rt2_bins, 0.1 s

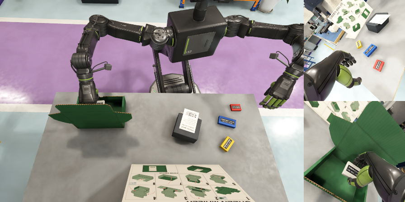R 320 -598 931, 2 0 -100, 99 -14 2, 45, tips 15 16 124, 21 76 125, 4 76 125, -13 76 121, -27 74 109. L 493 193 953, 0 0 -100, -69 73 0, 51, tips 15 -14 124, 21 -80 125, 4 -80 125, -13 -80 121, -28 -83 109. Base. Camera 729 -443 1657, -45 13 -89, 25 97 2

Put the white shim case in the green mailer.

0 127 118 115 128 129 124 176 128 128 128 128 128 128 128 128 128 128 128 128 128 128 128 128 128 128 128 128 128 118 128 128 128 128 128 128 128 128 128 128 128 128 128 128 128 128 128 128
